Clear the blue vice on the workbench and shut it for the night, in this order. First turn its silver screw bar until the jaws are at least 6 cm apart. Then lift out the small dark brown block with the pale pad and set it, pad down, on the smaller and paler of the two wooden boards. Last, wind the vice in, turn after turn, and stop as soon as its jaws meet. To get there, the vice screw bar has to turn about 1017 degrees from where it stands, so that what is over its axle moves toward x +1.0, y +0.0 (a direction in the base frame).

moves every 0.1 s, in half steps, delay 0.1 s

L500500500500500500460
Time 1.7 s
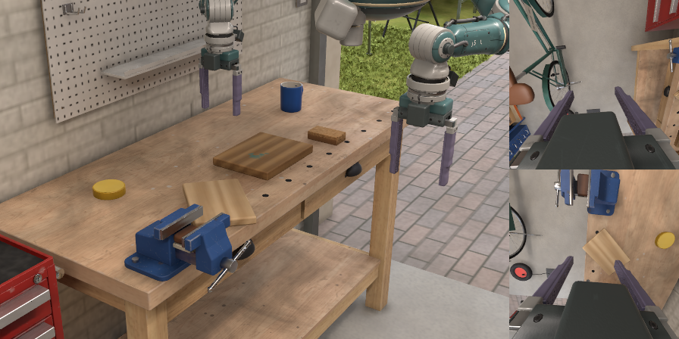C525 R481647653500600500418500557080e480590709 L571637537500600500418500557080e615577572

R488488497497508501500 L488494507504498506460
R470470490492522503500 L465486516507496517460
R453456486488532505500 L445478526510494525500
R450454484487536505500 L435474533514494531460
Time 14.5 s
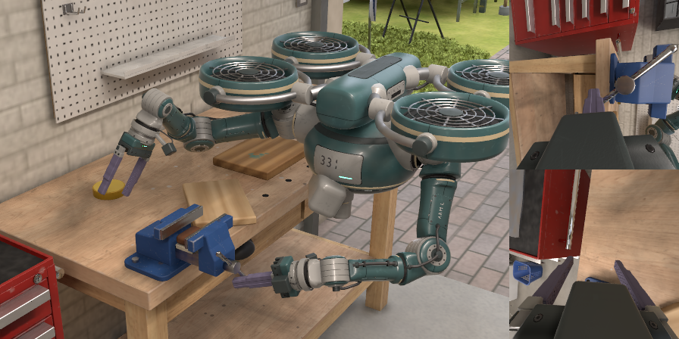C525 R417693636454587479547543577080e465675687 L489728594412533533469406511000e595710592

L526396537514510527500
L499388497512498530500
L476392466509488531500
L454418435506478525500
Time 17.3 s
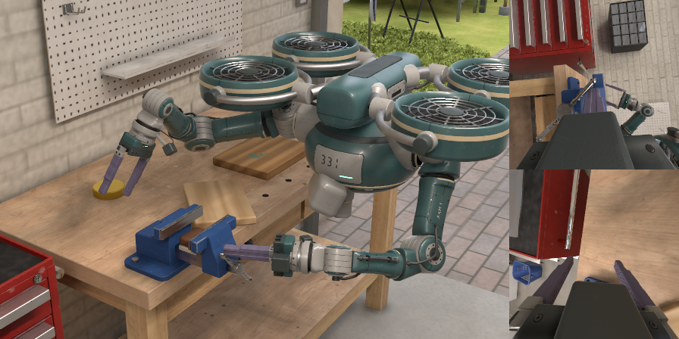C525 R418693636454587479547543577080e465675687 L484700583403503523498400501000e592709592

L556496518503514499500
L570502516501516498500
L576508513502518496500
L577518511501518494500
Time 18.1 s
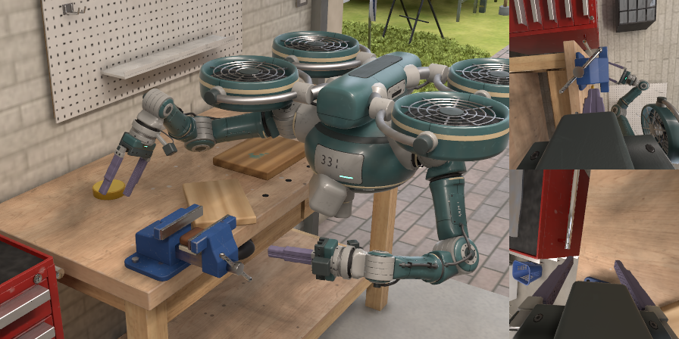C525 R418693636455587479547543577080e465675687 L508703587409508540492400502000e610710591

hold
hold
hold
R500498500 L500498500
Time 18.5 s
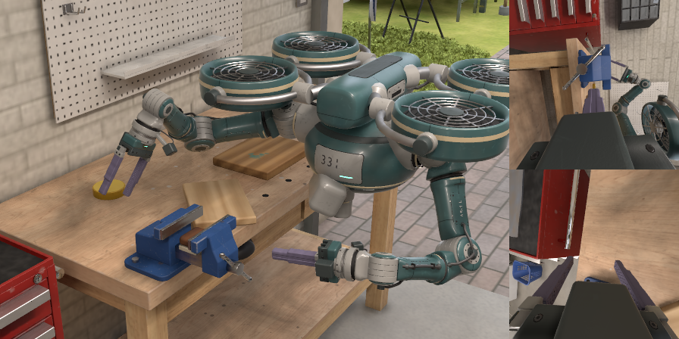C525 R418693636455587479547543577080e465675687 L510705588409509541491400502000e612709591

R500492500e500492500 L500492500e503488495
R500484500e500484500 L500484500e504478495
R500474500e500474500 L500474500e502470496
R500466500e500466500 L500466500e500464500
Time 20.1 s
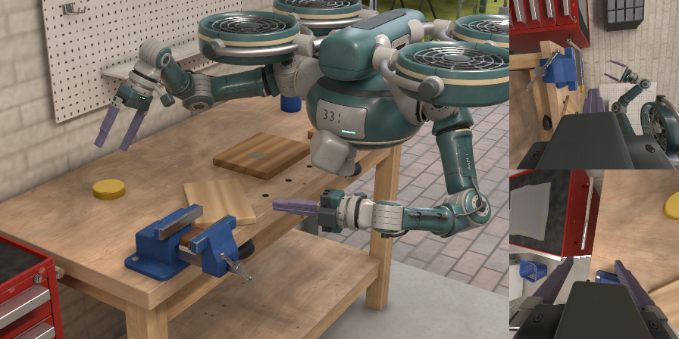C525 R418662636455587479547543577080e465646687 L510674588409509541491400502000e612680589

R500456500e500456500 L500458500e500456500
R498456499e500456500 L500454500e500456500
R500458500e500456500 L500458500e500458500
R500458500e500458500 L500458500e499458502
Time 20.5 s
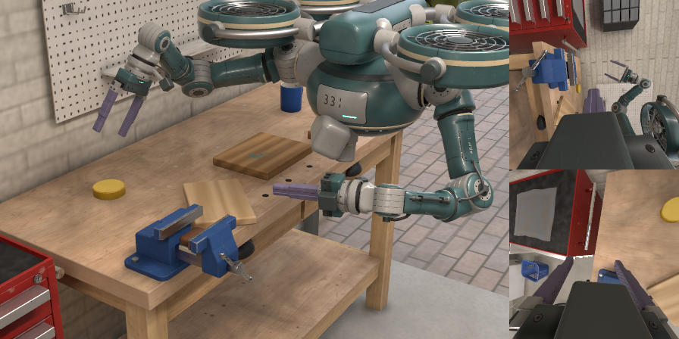C525 R418653636455587479547543577080e465637687 L510665588409509541491400502000e612671589

R500458500e500458500 L500458500e499458502
R500456500e500456500 L500456500e500456500
R500456500e500454500 L500456500e500456500
R500458500e500456500 L500458500e500456500
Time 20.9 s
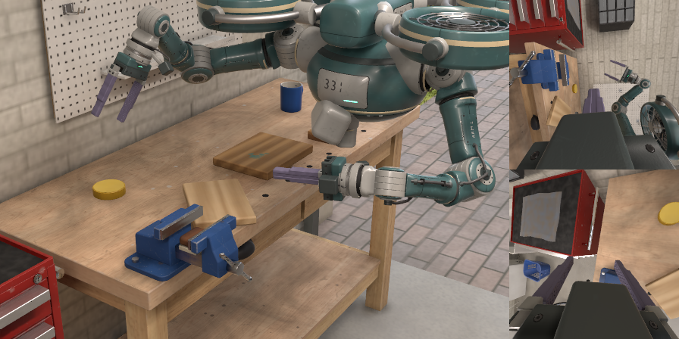C525 R418644636455587479547543577080e465628687 L510656588409509541491400502000e612662589

R500456500e500456500 L500456500e500456500
R500458500e500458500 L500458500e500456500
R500456500e500456500 L500456500e500456500
R501456498e500456500 L500456500e500456500
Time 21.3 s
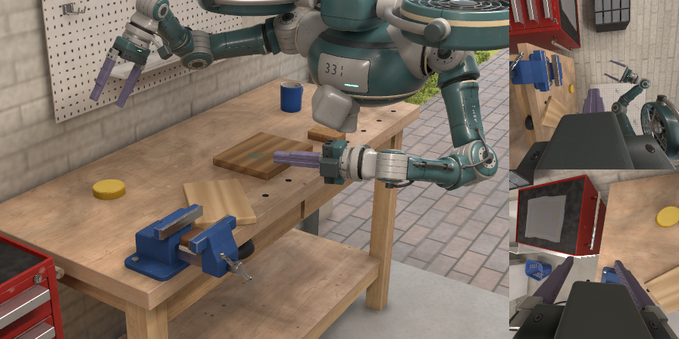C525 R418635636455587479547543577080e465619687 L510647588409509541491400502000e612653589

R500454500e500454500 L500454500e500456500
R500458500e500456500 L500458500e500456500
R500464500e501460503 L500464500e499458502
R500472500e502466505 L500472500e498464504
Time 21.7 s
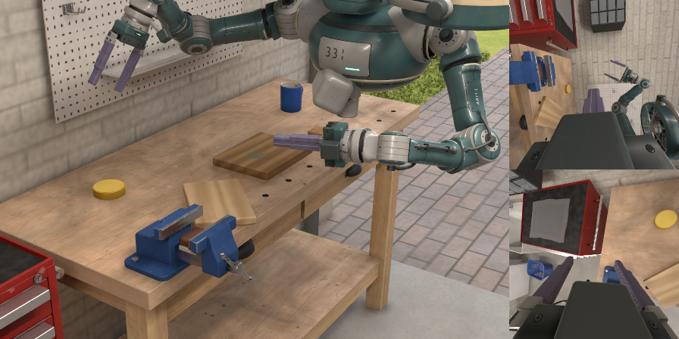C525 R418626636455587479547543577080e465610687 L510638588409509541491400502000e612644589

R500482500e500478504 L500482500e498476504
L500492500
R500498500
hold
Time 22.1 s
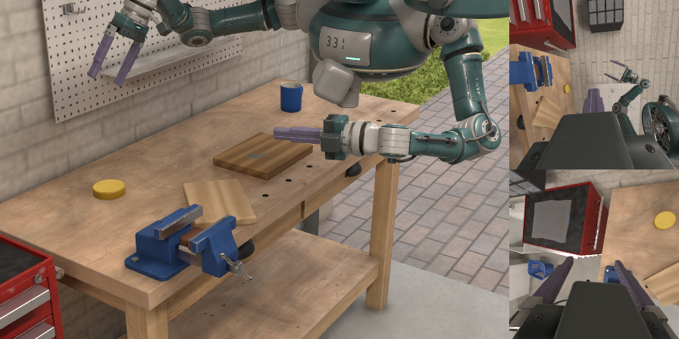C525 R418623636455587479547543577080e466605687 L510635588409509542491400502000e612639590

hold
hold
R524522492500500496500e501502512
R549548482503500490500e503510512
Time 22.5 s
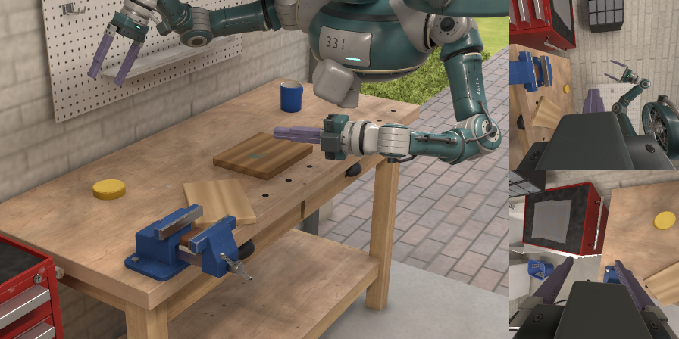C525 R418623636455587479547543577080e465605687 L510635588409509541491400502000e612639590

R569570473504500487500e504514511
R576578468503500484500e505522503
R579582470504500482500
R580582468504498482500
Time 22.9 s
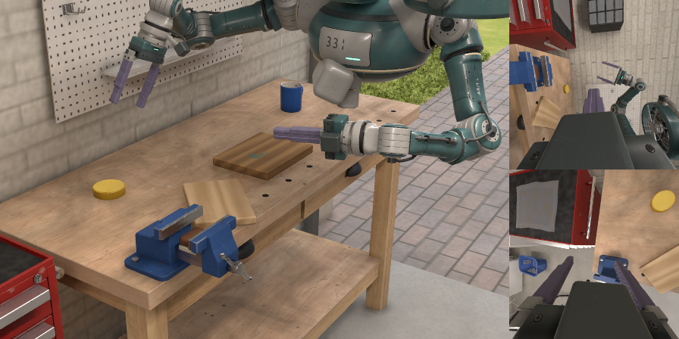C525 R432638630463591481551537578080e466608689 L510635588409509542491400502000e612639590

R580580468503498484500
R580580468503498484500
R580580468503500484500
R580580468504500482500
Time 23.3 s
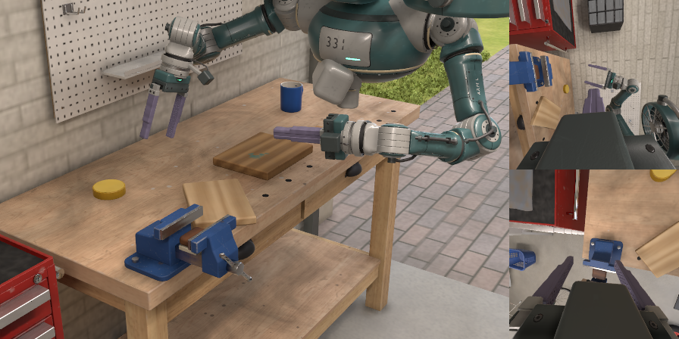C525 R446652625472595484553529579080e469616686 L510635588409509541491400502000e612639590

R580580468504500482500
R578576469503498484500
R572572471503498486500
R566566474503500486500
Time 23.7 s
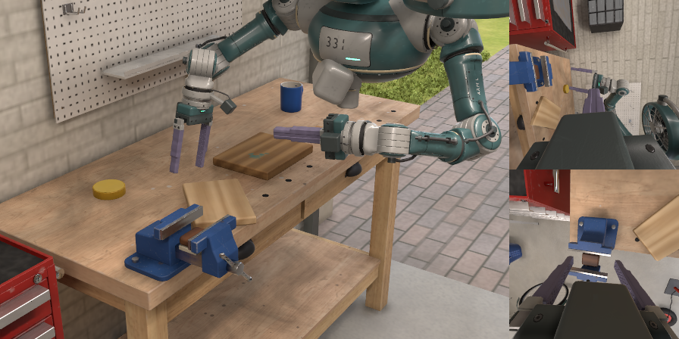C525 R465671617485598487556519581080e474625680 L510635588409509541491400502000e612639590

R553552479503500490500
R538538485502500492500
R520520492
R508506497
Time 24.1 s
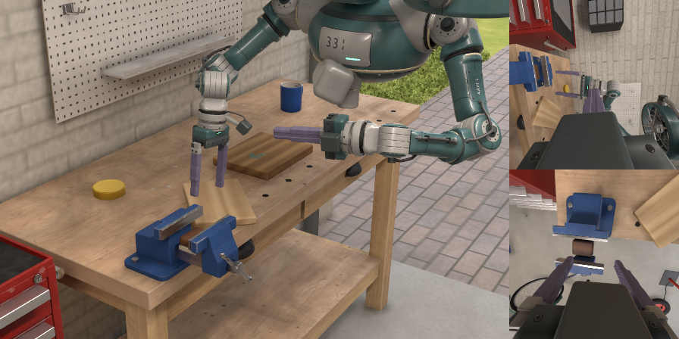C525 R475681613492599489557514581080e479631675 L510635588409509541491400502000e612639590

hold
hold
hold
R490518488
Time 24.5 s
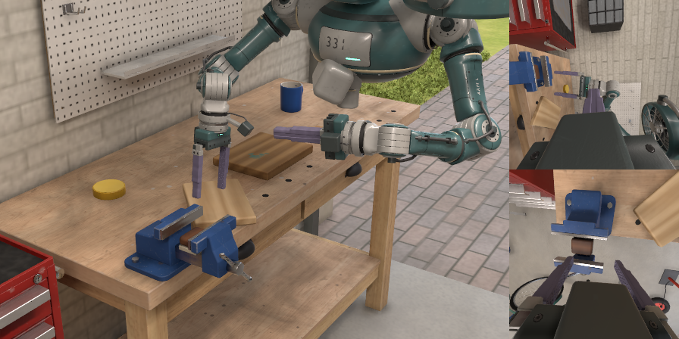C525 R475681613492599488557514581080e479631675 L510635588409509541491400502000e612639590

R484540474
R477556460
R475564456
R476572464
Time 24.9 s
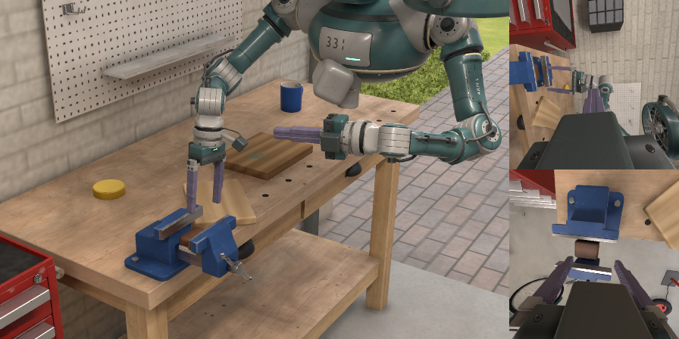C525 R472690608492599489557513581080e481632671 L510635588409509541491400502000e612639590

R484574474
R490566484
R494552490
R495532496
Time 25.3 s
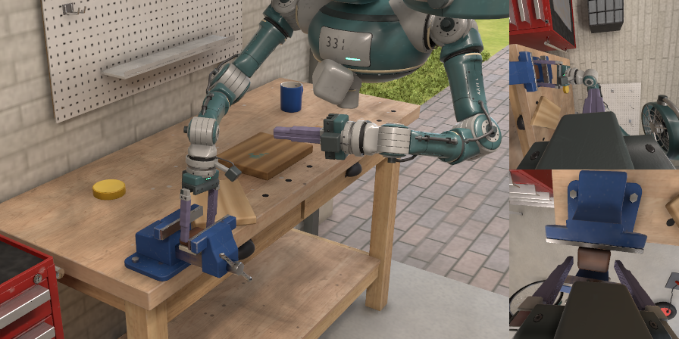C525 R469704603492599489557513581080e486634663 L510635588409509541491400502000e612639590

R499514497
hold
R500502500
hold
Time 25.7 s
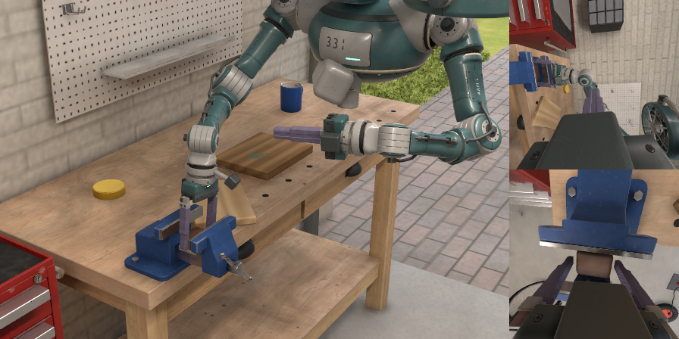C525 R468707602492599489557514581080e488634661 L510635588409509541491400502000e612639590

R500500500500500500460
R500500500500500500460
R500500500500500500460
hold
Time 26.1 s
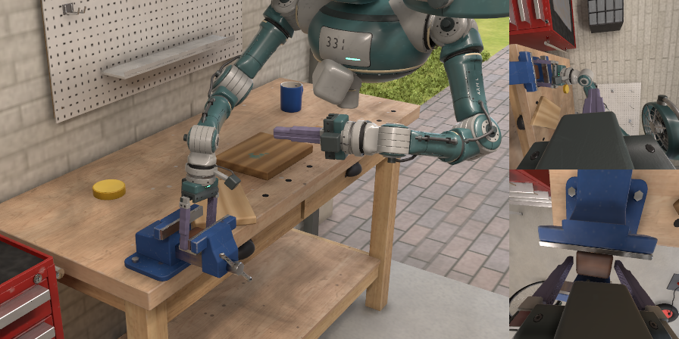C525 R468707603492599489557514581080e488634661 L510635588409509541491400502000e612639590

R500500500500500500460
R500500500500500500490
R502490501500500500490
R505470507500500500490e482494518
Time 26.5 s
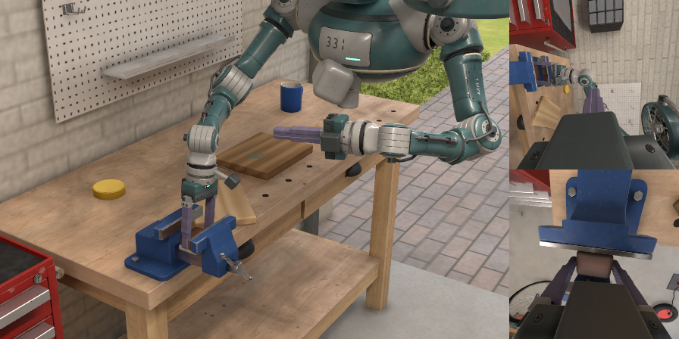C525 R468707603492599489557514581066e488634661 L510635588409509541491400502000e612639590

R514448518
R522430533
R527424540
R527424540
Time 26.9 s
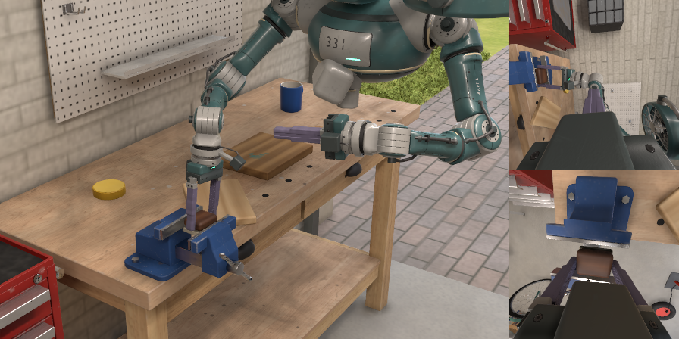C525 R472695607492599488557515581065e484634668 L510635588409509542491400502000e612639590

R521444530
R510472516
hold
hold
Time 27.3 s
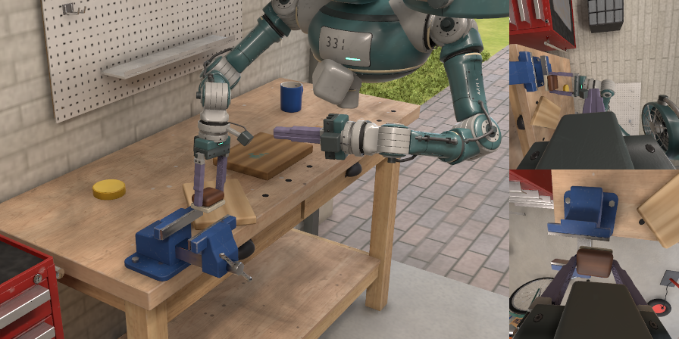C525 R475686612492599488557514581065e480632674 L510635588409509542491400502000e612639590

hold
R502500537
R503500575501500498500
R502500606
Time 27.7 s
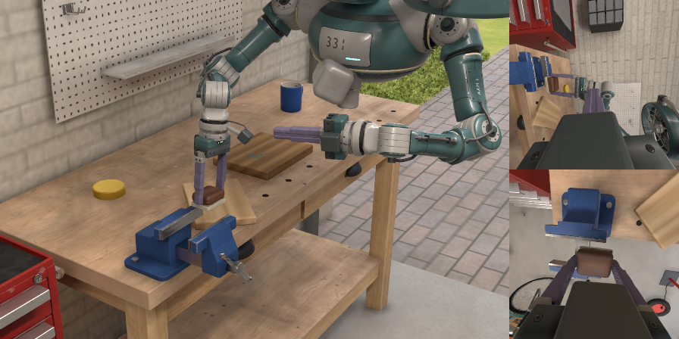C525 R475686614492599488557514581065e480633676 L510635587409509541491400502000e612639590

R501500612503500499500e483470607
R502502619e485452613
R502504619504500497500e487432609
R504508620
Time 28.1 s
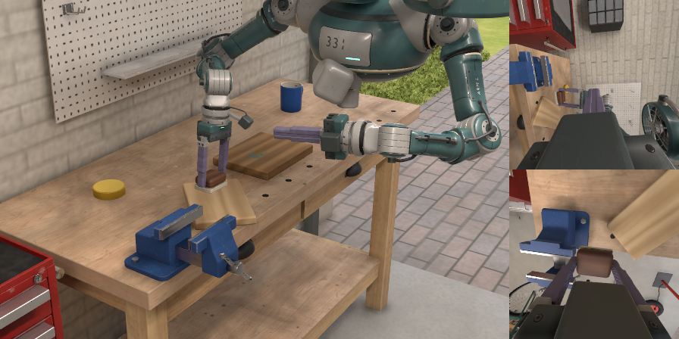C525 R476686640493599489557513581065e477627699 L510635588410509542491400502000e612639590

R505516618504500497500
R504534609
R504550605504500497500
R505562598
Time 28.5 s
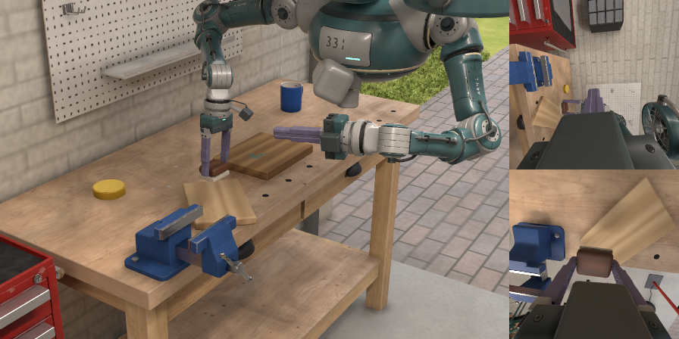C525 R476691663494599491557511581065e474606716 L510635588410509542491400502000e612639590

R503570593503500499500
R504576573503500499500
R504580551
R503570526
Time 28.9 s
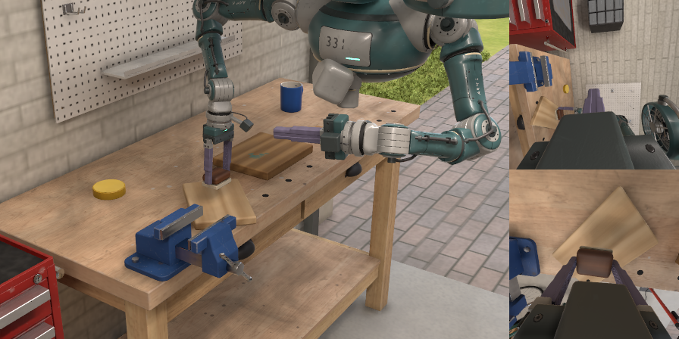C525 R477706680495600493557509581065e474601718 L510635588409509541491400502000e612639590

R502554510
R500532500
R500516500500500500514
hold
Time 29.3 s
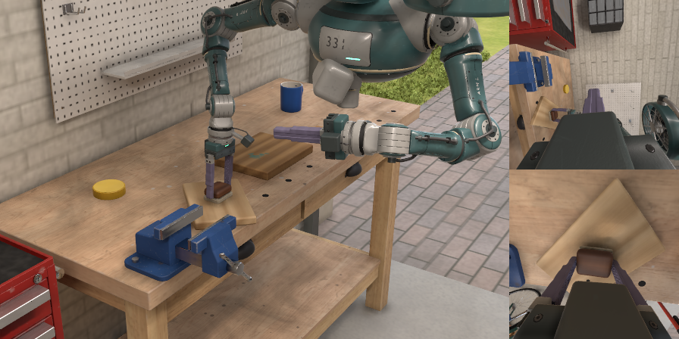C525 R478716683495600493558509581065e479611720 L510635588409509541491400502000e612639590

R498500499
hold
hold
hold
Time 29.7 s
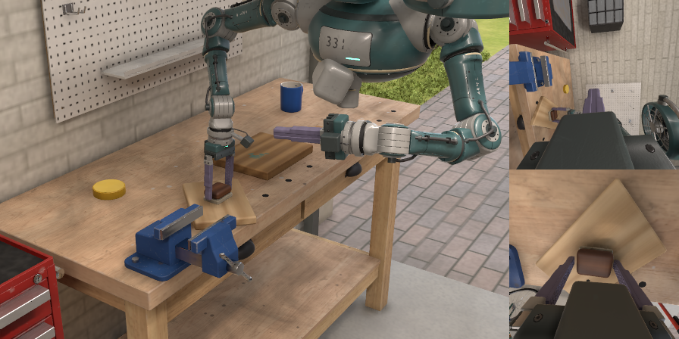C525 R477716682495600493557509581079e479612720 L510635588409509541491400502000e612639590

hold
hold
Re494496495
hold
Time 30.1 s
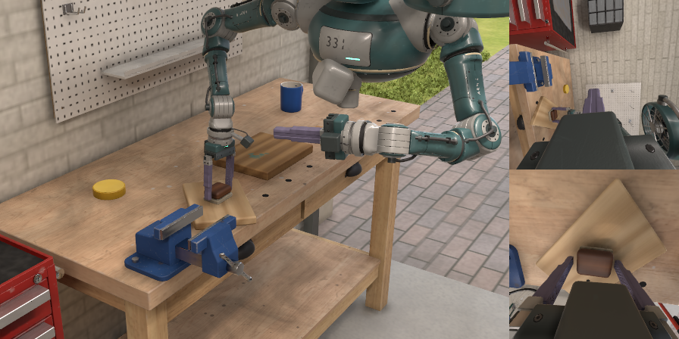C525 R477716682495600493557509581079e479612720 L510635588409509541491400502000e612639590

Re488492488
hold
Re487492485
hold
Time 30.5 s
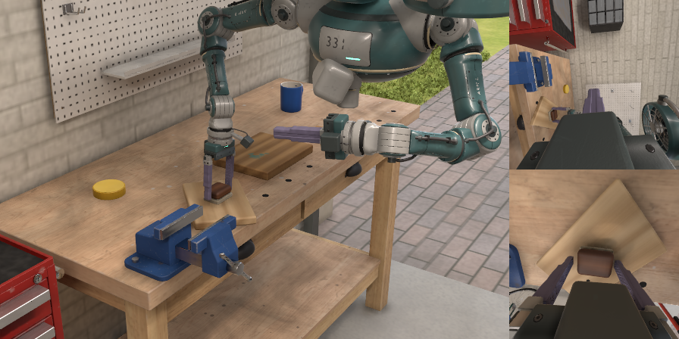C525 R477716682495600493557509581079e477611718 L510635588409509541491400502000e612639590

Re490492488
hold
Re490494488
hold
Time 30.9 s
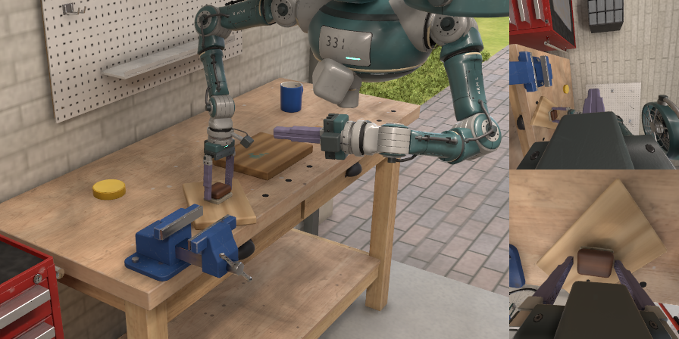C525 R477716682495600493557509581079e475609716 L510635588409509541491400502000e612639590

R498492499e491488491
R501470503
R497442496
R488420492501500503500
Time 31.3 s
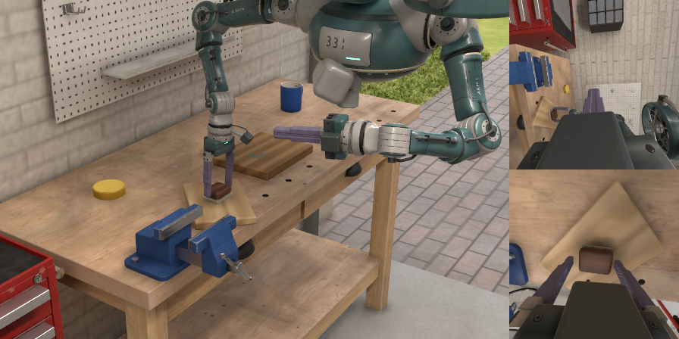C525 R477712682495600493558509581079e474606715 L510635587409509541491400502000e612639590

R475406479497500505500
R459406466496500507500
R443414457497500512500
R437418451496500513500
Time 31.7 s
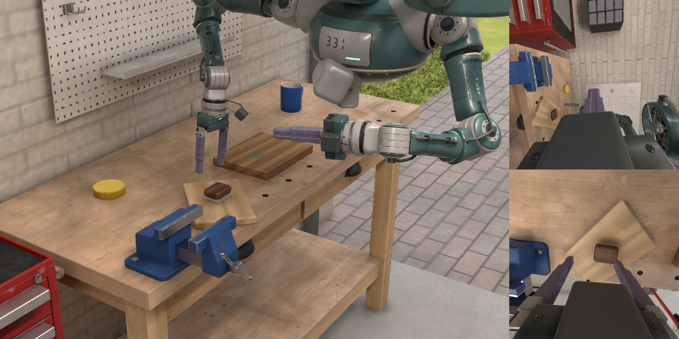C525 R471694678491599491557513581079e474593719 L510635588409509541491400502000e612639590

R436418449496500513500
R436416449496500513500
R436416449494500513500
R436418453494500513500
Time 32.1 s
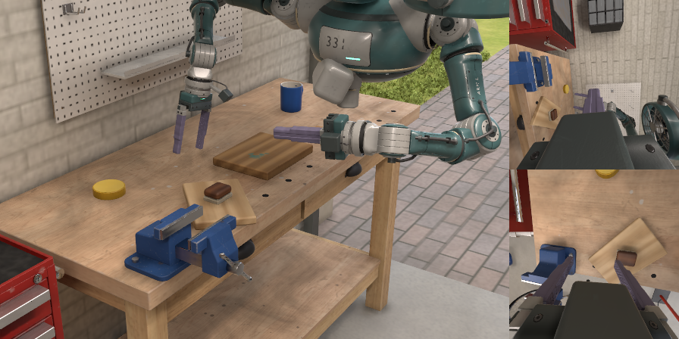C525 R458676667481598488556520580079e475588720 L510635588409509541491400502000e612639590

R437416451496500513500
R438416450496500513500
R438416450496500513500
R435416450496500513500
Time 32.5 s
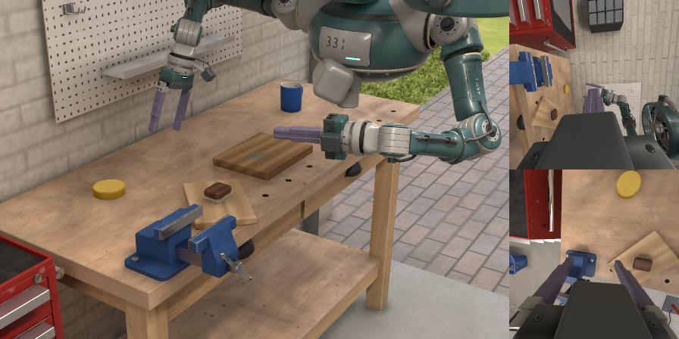C525 R445659657473595485554528580079e475588719 L510635588409509541491400502000e612639590

R437418451496500513500
R437418451496502513500
R437418451496502513500
R437418451496500513500e475520437
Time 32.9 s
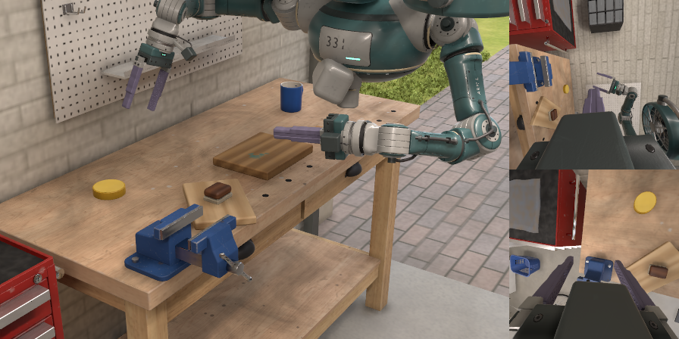C525 R434644648465592483551534579079e470595712 L510635588409509541491400502000e612639590

R439418452495500515500e478506431
R443424457496500513500
R455440465497500512500
R472462480
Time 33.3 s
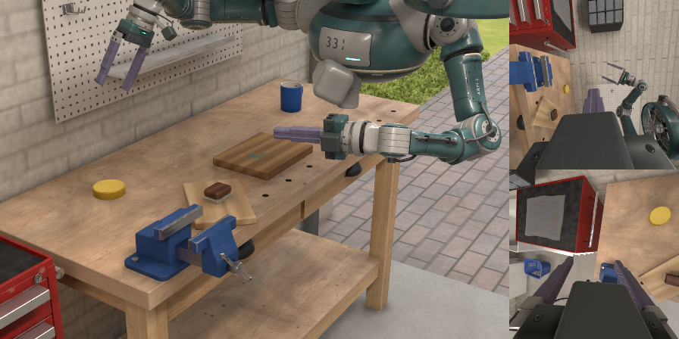C525 R421627639458588480548541577079e466598697 L510635588409509541491400502000e612639590

hold
hold
hold
hold
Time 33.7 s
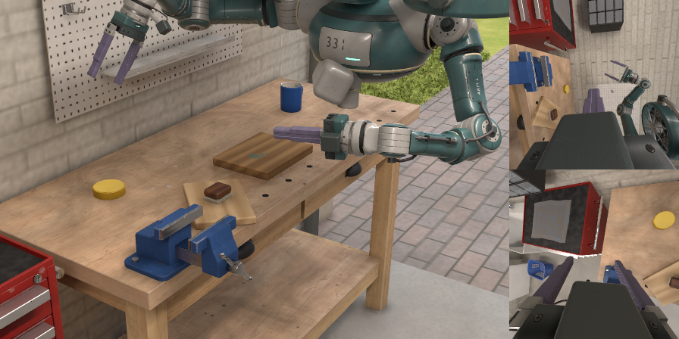C525 R418623636455587479547543577079e465597693 L510635588409509541491400502000e612639590

R501502498 L500502500
R501510498e500510500 L500508500e500508500
R500518500e500520500 L502518501e500518500
R500528500e500530500 L502528501e500528500
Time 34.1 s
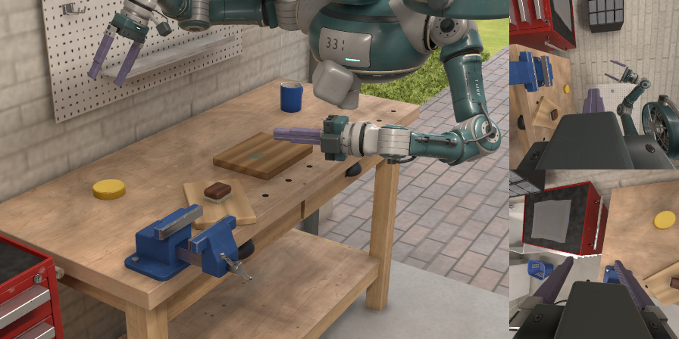C525 R418624636455587479547543577079e465598693 L510636588409509541491400502000e612639590

R500536500e500536500 L500536500e500536500
R500544500e500542500 L500544500e498542499
R500550500e501546503 L500550500e499546502
R500554500e500548504 L500554500e498546504
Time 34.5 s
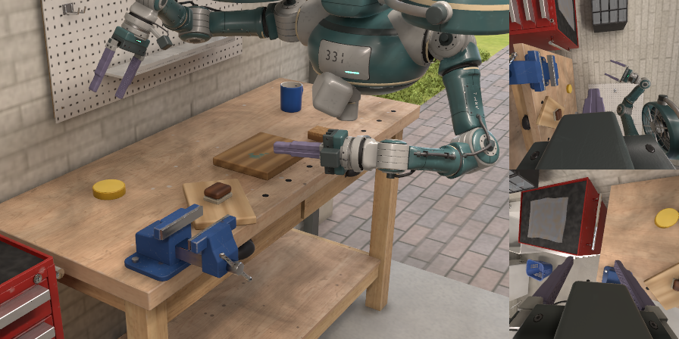C525 R418631636455587479547543577079e465605693 L510643588409509542491400502000e612647590

R500550500e501544503 L500548500e499544502
R500542500e499542502 L500544500e498542499
R500540500e500542500 L500542500e498542499
R500540500e500542500 L500542500e498542499
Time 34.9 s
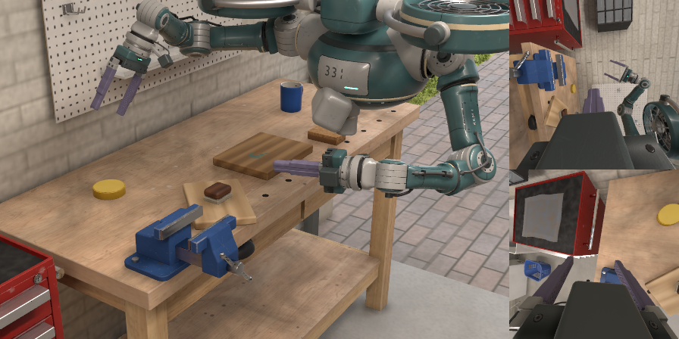C525 R418642636455587479547543577079e465614694 L510654588409509542491400502000e612656591

R500542500e500542500 L500540500e498542499
R500542500e500542500 L500540500e499542497
R500544500e500544500 L500544500e498542499
R500542500e500542500 L500542500e500542500
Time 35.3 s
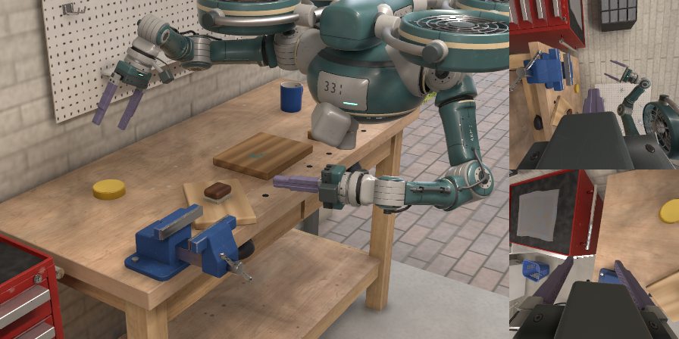C525 R418650636455587479547543577079e465623694 L510662588409509542491400502000e612665591

R500540500e500542500 L500542500e500542500
R500538500e500542500 L500540500e499542497
R500542500e500544500 L500544500e498542499
R500544500e500544500 L500542500e500542500
